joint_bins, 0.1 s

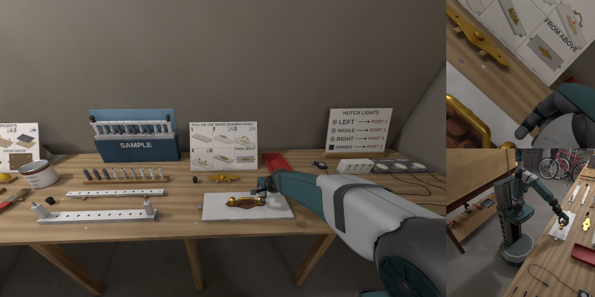R joints -12 2 123 17 0, 520 117 914, 0 0 -100, 98 21 0, 20, tips 15 23 124, 15 72 125, 6 44 74. Torso joints 478. Base. Head 12 31. Camera 28 191 1453, 84 17 -52, 20 -98 0

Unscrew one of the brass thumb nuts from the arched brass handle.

128 129 129 126 128 16 128 137 125 129 119 125 128 128 127 128 128 128 128 128 128
